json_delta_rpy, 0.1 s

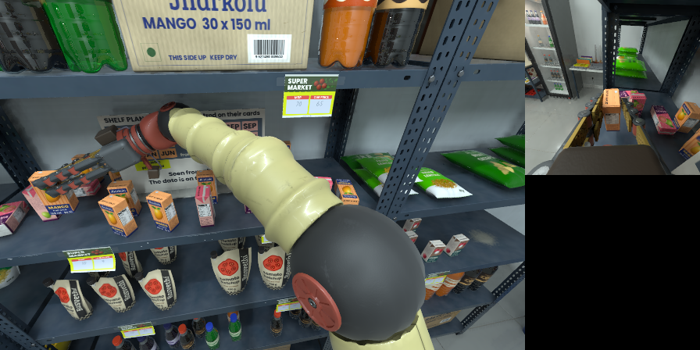R 507 536 155, -9 93 -35, 99 13 8, 35. Base. Head -10 32. Camera 64 179 401, 83 -15 -53, -17 -98 0

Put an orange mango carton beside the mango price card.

{"arm": {"position": {"x": -2.3, "y": 8.8, "z": -10.0}, "rotation": {"roll": -1.6, "pitch": 0.4, "yaw": 1.3}, "grip": 0.00}}
